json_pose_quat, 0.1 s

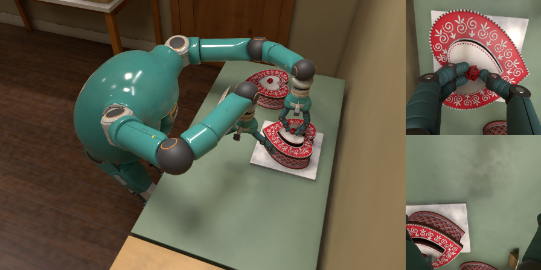R 470 -97 935, 0 -1 -100, -100 -2 0, 126, tips 0 -102 126, 12 102 129, -12 102 129. L 616 67 917, 5 -16 -99, -100 -5 -4, 16, tips 0 18 145, 12 -15 147, -12 -16 146. Base. Camera 646 -878 1838, -26 64 -73, 93 36 -2
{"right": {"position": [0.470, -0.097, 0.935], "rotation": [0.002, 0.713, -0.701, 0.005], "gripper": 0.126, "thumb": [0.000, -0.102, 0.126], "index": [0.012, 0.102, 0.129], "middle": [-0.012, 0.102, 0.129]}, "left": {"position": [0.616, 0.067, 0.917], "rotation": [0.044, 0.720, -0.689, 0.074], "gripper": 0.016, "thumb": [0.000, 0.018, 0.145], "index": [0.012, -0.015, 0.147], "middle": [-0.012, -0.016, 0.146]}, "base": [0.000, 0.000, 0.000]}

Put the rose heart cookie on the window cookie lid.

{"right": {"position": [0.470, -0.096, 0.935], "index": [0.012, 0.103, 0.129]}, "left": {"position": [0.615, 0.067, 0.905], "rotation": [0.041, 0.725, -0.683, 0.082], "gripper": 0.002, "thumb": [0.000, 0.014, 0.144], "index": [0.012, -0.010, 0.145], "middle": [-0.012, -0.013, 0.145]}}
